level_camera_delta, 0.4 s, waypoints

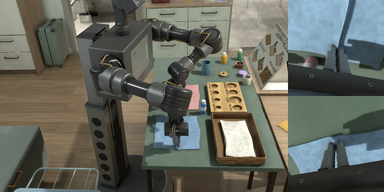R 92 1065 1141, 0 100 0, -100 0 8, 7. L 110 1065 1356, 0 100 0, -100 0 8, 5. Base. Camera 1081, -3 56 83, 100 6 0

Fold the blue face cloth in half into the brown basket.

R501490498500500501501 L500490500500500500498 B500500500
